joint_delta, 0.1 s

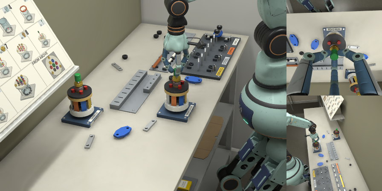R joints 1 -1 126 0 47 -29, 337 -7 184, 0 0 -100, 88 47 0, 19, tips 0 -18 146, 16 9 147, -14 9 147. Torso joints 279. Base. Camera 636 1422 977, -10 -84 -52, -99 14 -4

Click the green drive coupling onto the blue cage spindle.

R500486489500524500514t500492499i507504499m491505499 B500500500
